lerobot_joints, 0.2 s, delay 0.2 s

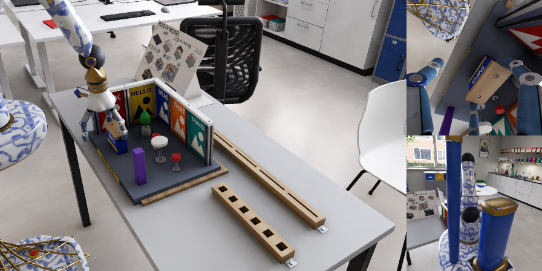R joints 17 23 -2 132 6 22 -26, 386 -107 101, 5 1 -100, 100 2 5, 122, tips 0 -70 148, 59 33 148, -61 33 148. Torso joints 575. Base. Camera 96 -1129 735, 46 71 -54, 84 -54 2
{"j1.pos": 17.1, "j2.pos": 23.0, "j3.pos": -2.3, "j4.pos": 132.4, "j5.pos": 6.0, "j6.pos": 22.3, "j7.pos": -26.2, "grip.pos": 86, "thumb_x.pos": 0.0, "thumb_y.pos": -70.3, "thumb_z.pos": 147.8, "index_x.pos": 59.3, "index_y.pos": 32.7, "index_z.pos": 148.3, "middle_x.pos": -61.1, "middle_y.pos": 33.2, "middle_z.pos": 147.9, "t1.pos": 575.2, "forward.pos": 0.0, "left.pos": 0.0, "turn_left.pos": 0.0}

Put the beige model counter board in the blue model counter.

{"j1.pos": 16.5, "j2.pos": 15.2, "j3.pos": -3.6, "j4.pos": 130.9, "j5.pos": 4.4, "j6.pos": 31.7, "j7.pos": -25.1, "grip.pos": 100, "thumb_x.pos": 0.0, "thumb_y.pos": -80.6, "thumb_z.pos": 146.7, "index_x.pos": 69.4, "index_y.pos": 40.3, "index_z.pos": 146.3, "middle_x.pos": -69.4, "middle_y.pos": 39.8, "middle_z.pos": 146.5, "t1.pos": 575.3, "forward.pos": 0.0, "left.pos": 0.1, "turn_left.pos": 0.0}
